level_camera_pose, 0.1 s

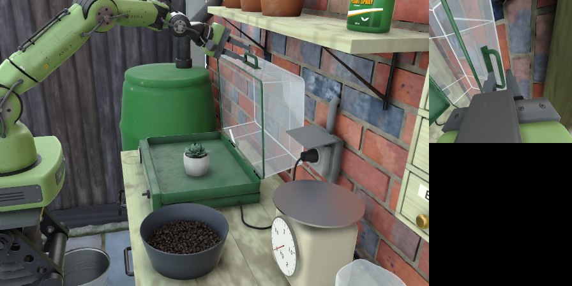R 93 200 1226, 89 39 24, 38 -92 10, 25. Camera 619, 1 38 92, 100 -1 0
R523550557589539524538408510025

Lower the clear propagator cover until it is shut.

R527552558589539524537408510000
